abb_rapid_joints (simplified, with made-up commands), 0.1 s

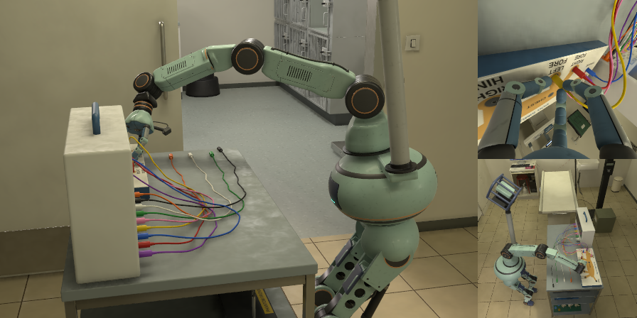R joints 8 58 48 49 73 -105, 685 75 67, 13 69 -71, 13 70 70, 18, tips 0 -19 147, 10 13 148, -8 13 147. Torso joints 272. Base. Camera 329 1868 621, 2 -95 -30, -100 -1 -1
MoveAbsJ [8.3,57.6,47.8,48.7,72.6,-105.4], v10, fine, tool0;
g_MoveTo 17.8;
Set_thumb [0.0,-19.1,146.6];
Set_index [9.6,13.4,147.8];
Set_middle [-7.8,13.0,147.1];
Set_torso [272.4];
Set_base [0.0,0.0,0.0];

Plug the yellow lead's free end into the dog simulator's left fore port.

MoveAbsJ [8.0,57.6,47.3,47.9,72.7,-104.4], v50, fine, tool0;
g_MoveTo 1.3;
Set_thumb [0.0,-19.0,146.6];
Set_index [2.7,3.8,143.6];
Set_middle [0.2,3.4,142.4];
Set_base [0.0,-0.1,0.0];
